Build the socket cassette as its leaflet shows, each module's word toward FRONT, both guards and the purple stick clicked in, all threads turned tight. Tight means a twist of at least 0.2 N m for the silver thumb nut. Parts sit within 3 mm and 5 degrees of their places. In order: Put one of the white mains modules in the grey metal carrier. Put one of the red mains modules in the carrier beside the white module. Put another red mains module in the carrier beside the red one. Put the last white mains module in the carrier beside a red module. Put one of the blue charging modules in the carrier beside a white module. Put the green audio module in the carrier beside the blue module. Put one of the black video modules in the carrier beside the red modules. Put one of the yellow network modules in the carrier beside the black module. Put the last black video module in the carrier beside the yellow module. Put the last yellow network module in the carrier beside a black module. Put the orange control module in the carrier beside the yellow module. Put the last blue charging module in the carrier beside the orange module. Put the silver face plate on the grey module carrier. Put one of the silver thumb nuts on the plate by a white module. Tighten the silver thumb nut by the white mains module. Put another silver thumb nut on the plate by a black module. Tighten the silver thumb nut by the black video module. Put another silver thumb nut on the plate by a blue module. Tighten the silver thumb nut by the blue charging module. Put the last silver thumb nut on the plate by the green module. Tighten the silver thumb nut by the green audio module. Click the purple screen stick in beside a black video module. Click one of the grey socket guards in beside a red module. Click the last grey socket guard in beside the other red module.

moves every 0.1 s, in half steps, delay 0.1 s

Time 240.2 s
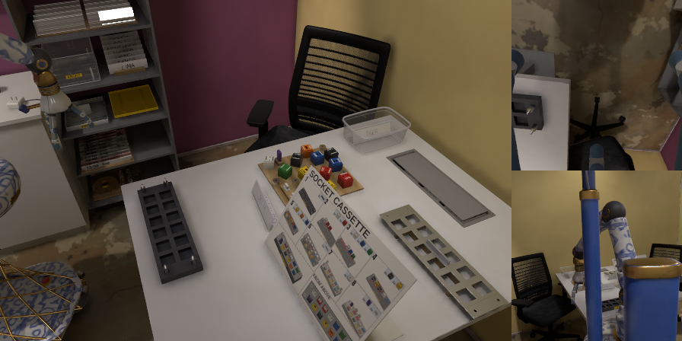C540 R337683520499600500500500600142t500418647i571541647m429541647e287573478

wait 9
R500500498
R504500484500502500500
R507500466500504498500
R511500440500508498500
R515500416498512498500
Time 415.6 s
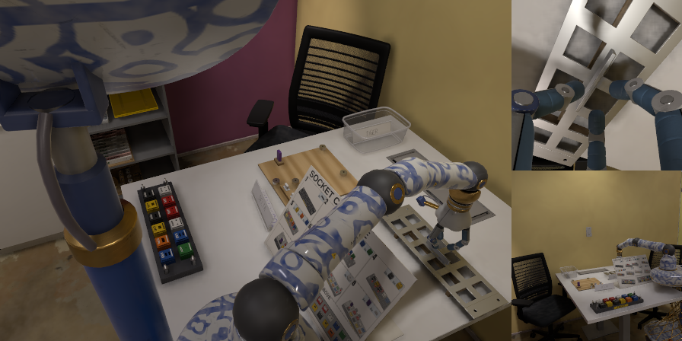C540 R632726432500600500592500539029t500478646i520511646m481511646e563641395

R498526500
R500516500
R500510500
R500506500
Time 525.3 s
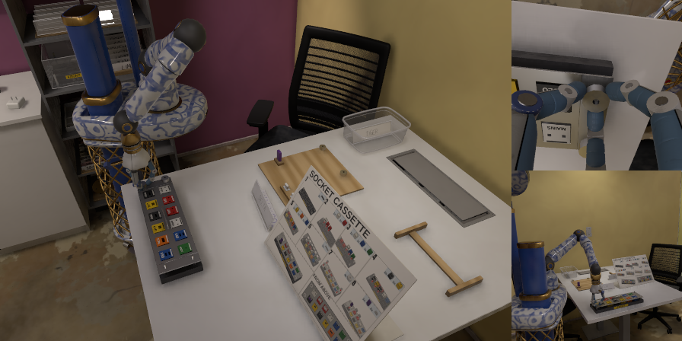C540 R397725501500600501490499599023t500479647i517510646m483507646e449607531

R500500500500394500500t500498500i502501500m499502500
R500498500500386500500t500496499i504501499m497503499
R500498500500386500500t500496499
R500500500500386500500t500498500m497502500e472478500
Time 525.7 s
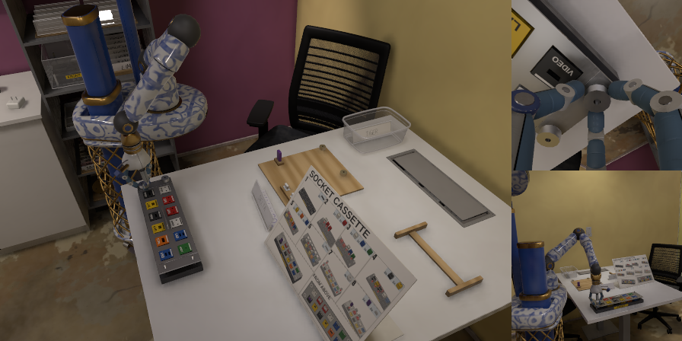C540 R397725501500600500422499563029t500476646i520511646m481510646e443602532

R500500500500386498500i501501501m498502501
R500498500500384498500i501501501m498501501
R498498500500384500500
R500500500500386500500m499501500e468482500
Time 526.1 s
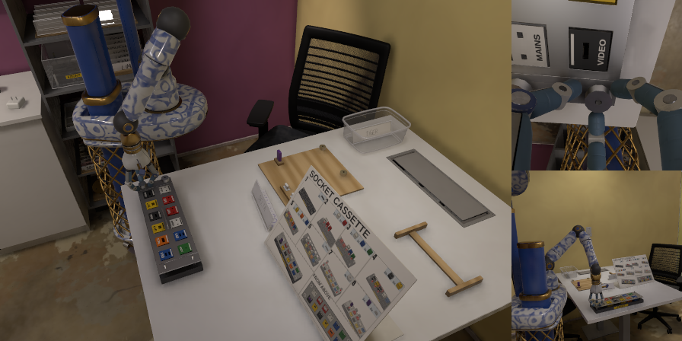C540 R397725502500600500401500483033t500475647i522512647m479512646e436597531

R500500500500386500500
R500498500500384500500
R500498500500384500500
R500500500500386500500
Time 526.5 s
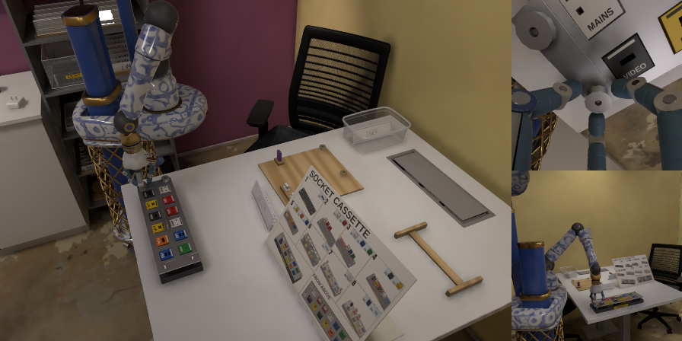C540 R397725501500600500448500415034t500475647i522512647m478513646e428593532

R500500498500386500500
R500498498500384500500
R500498500500386500500
R500500502502386500500
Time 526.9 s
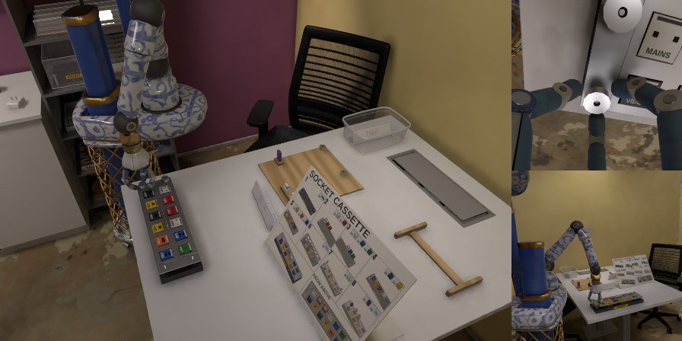C540 R397725501500600500530500405034t500475647i522512647m478513646e418589532

R500500500500386500500e470494500
R500500500500386500500
R500500500500384502500
R500498500500386502500
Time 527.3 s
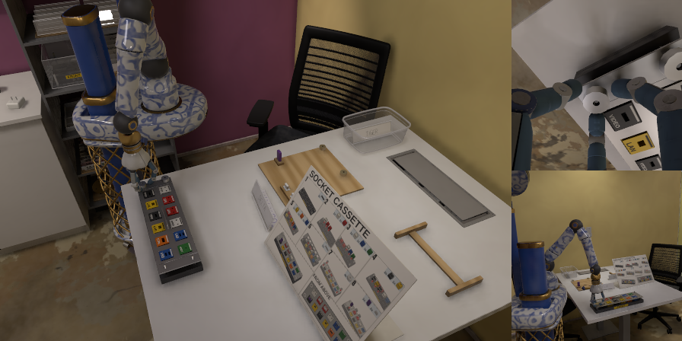C540 R397725502500600500592500460034t500475647i522512647m478513646e412588532

R500498500500386500500
R500500500500386500500
R500500500500386500500
R500500500500386500500
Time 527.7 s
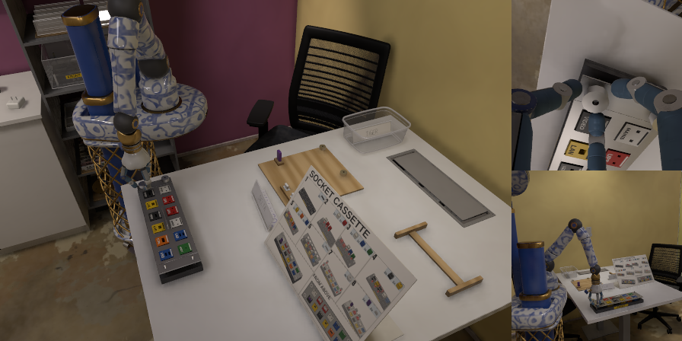C540 R397725501500600500590500543034t500475647i522512647m478513646e404587533

R500500500500396500500
R500498500500434500500
R502498500500476500500
hold
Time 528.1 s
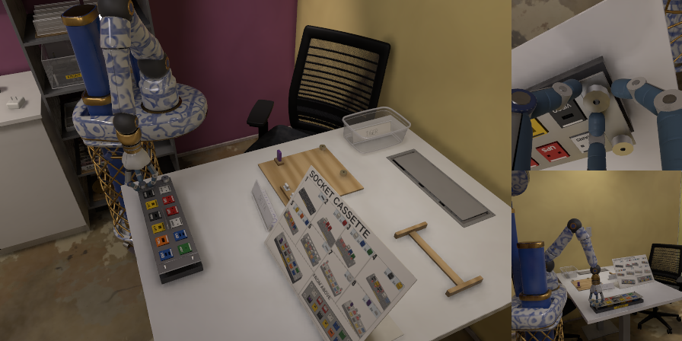C540 R397725501500600500549500587034t500475647i522512647m478513646e399587533

R500500500
Rt500503500i498499500m502499500
Rt500505500i496498500m507496500
R500500500500502500500t500505500m508495500
R500502500500504500500t500505500i496498500m504498500
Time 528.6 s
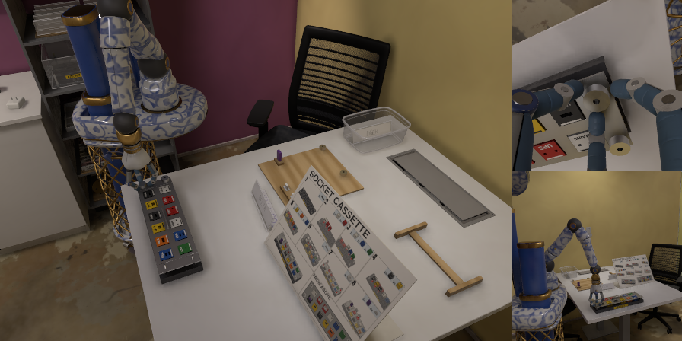C540 R397725501500600500549500587028t500478647i520511647m481511647e399587533

R500502500500504500500t500505500i496497500m504498500
R500500500500504500500t500500499i496497500m500500499
R500500500500508500500t500505498i494496497m507495497
R500500500500524500500t500515492i482490489m519488488
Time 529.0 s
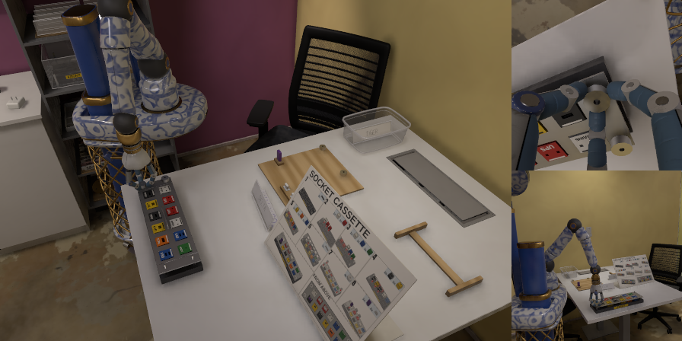C540 R397725501500600500552500586023t500480647i517510647m484510647e400587533

R500500500500544500500t500520490i477487485m524485485
R500500500500574500500t500520490i477488485m523485485
R500500500500600500500t500520489i476486484m524484483
R498500500500614500500t500523487i474485481m526483480
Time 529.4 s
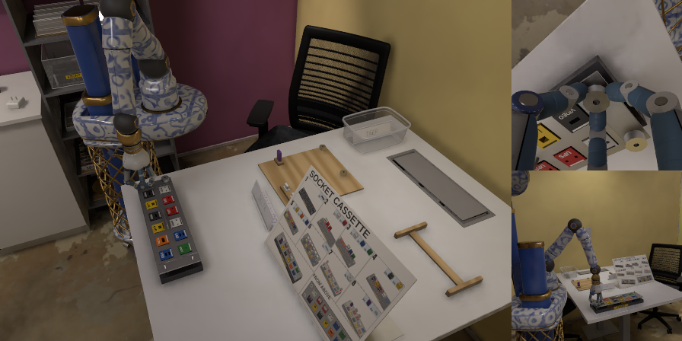C540 R398725501500600500582500557019t500482646i515509646m486509646e404587532

R500498502500616500500t500525485i471483478m529481477
R500498502500614500500t500526485i470482477m530480476
R500498502500614498500
R500498502500616498500e542506497
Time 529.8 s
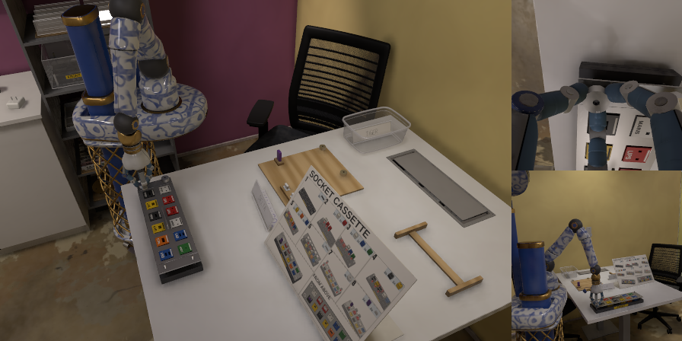C540 R397725501500600500597500475018t500482646i515509646m486510646e410588532

R500498502500616500500
R500500502500614500500
R500500502500614500500
R500498502500618498500
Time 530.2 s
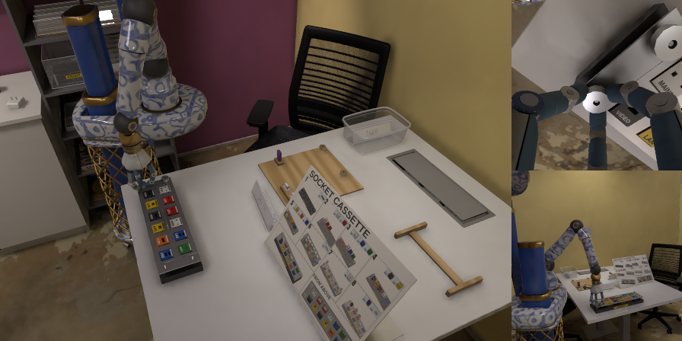C540 R397725501500600500544500410018t500483646i515510646m486510646e420590531

R502498502500612498500
R502498502500590500500i471481477m529479476
R502500502500566500500
R502500502500554500500
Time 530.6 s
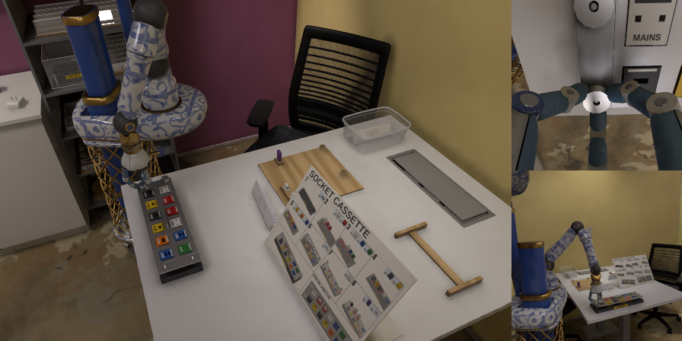C540 R397725501499600500473500404018t500483646i515509646m486510646e426592531

R502498502500550500500
R502498502500550500500
R502500502500550498500
R502500502500550498500m528477476
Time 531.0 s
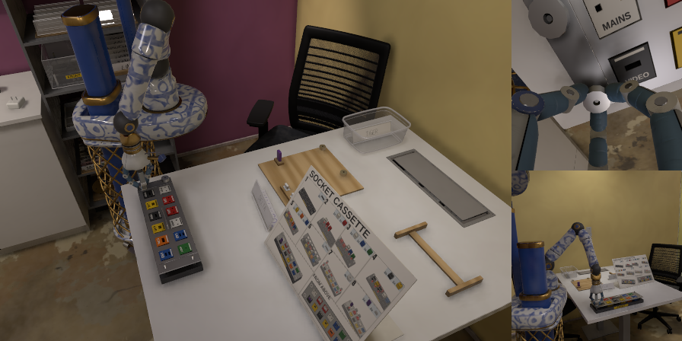C540 R397725501499600500439500421018t500482646i515508646m487510646e430594531

R502498500500552500500
R504500500500550500500
R504500500500548500500i468485477m526475477
R504498500500538500500
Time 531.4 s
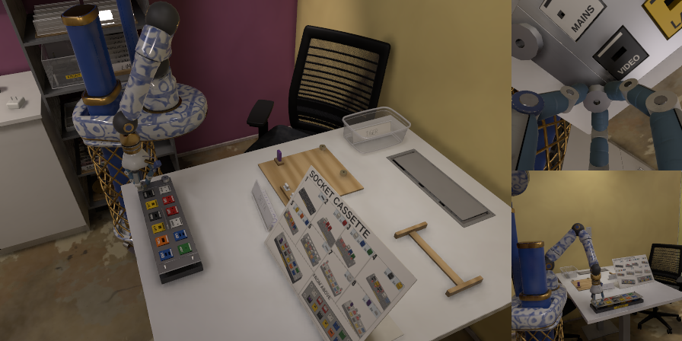C540 R397725501500600500414500448019t500482646i517507646m488512645e433596531

R504500500500526500500m525474477
R504500498500518500500
R504500498500516500500i466487476m524473476
R504500498500516500500e512508501
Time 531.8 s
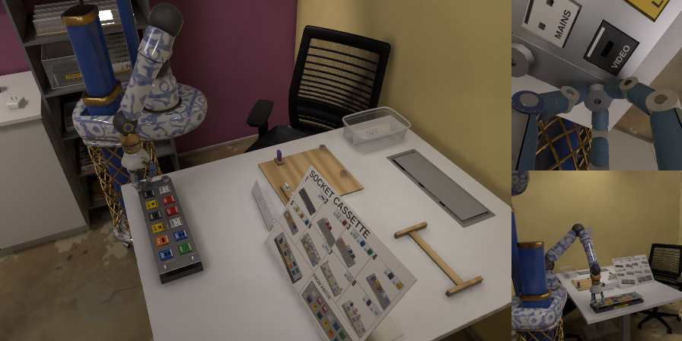C540 R397725502500600500406500465019t500483646i518506646m488510645e435596531

R502500496500518500500i464488475m526479477
R500500500500496500500m527482478
hold
Rm528484478
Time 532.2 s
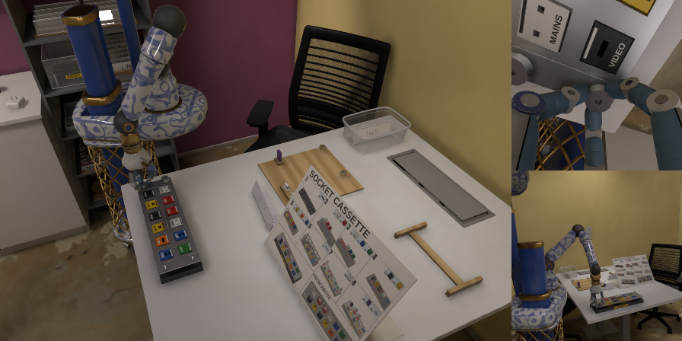C540 R397725502500600500405500468018t500484645i518508646m485504645e435597531

hold
hold
Rt500516492i476489486m520489488
Rt500504499i494497498m505497498
Rt500499500i500501500m499500500
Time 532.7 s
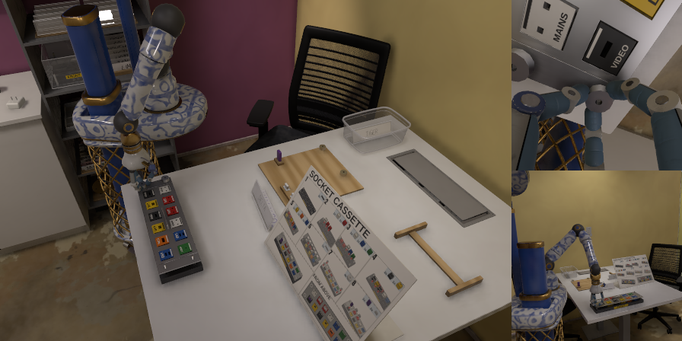C540 R397725502500600500405500467018t500484646i518508646m485504645e435597531

Rt500499500i500501500m499500500
Rt500499499i500501499m498500499
Rt500498499i501501499m498501499
Rt500493500i505504500m493505500
Rt500490500i506506500m492507501
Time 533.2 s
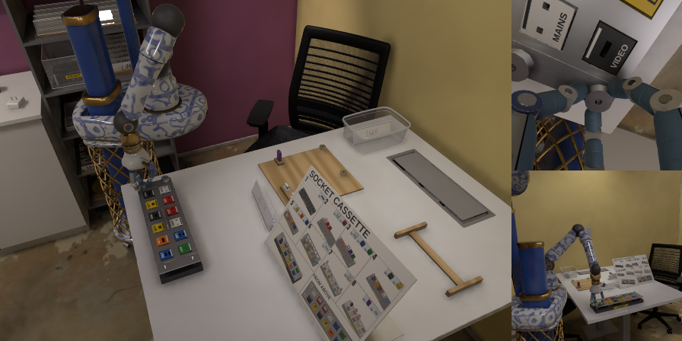C540 R397725502500600500405500468024t500480646i520509646m482506645e435597531

Rt500493501i504504501m494507502
Ri501502500
R500496500
R500490500m500501500
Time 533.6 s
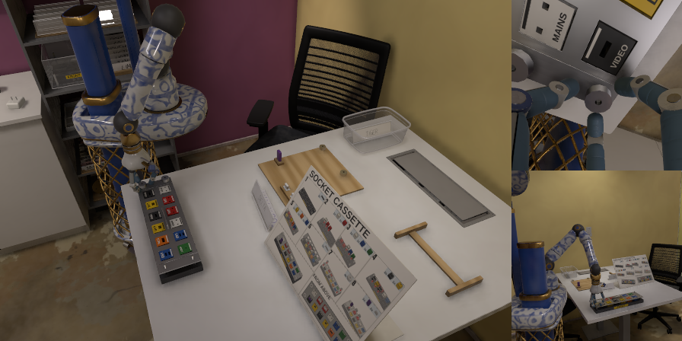C540 R397725502500600500405500468040t500472646i525514647m476513647e435597531

R504480502500498500500m500501500
R516468505500492500500
R533462512500482500500
R557464522500468500500
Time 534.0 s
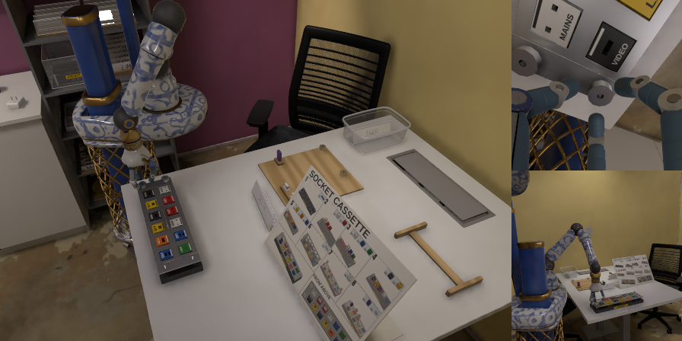C540 R399720502500600500407500464040t500472647i525514646m476514647e437592538

R580470531502456500500
R603482542502446500500
R613494549500440500500
R618498555500436500500
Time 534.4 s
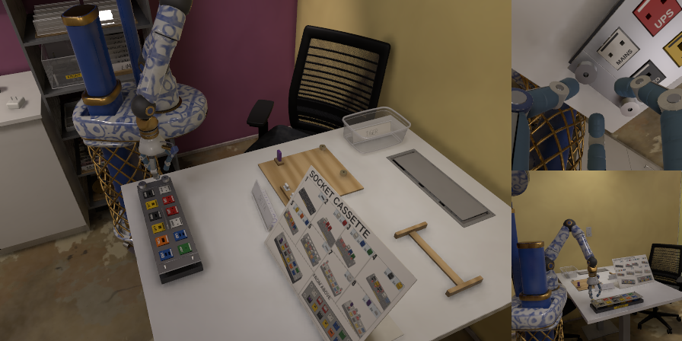C540 R418715510500600500425500434040t500472647i524514646m476514647e442585553

R618500559502436500500
R618500559502438500500
R614500561502438498500
R614500565502436498500
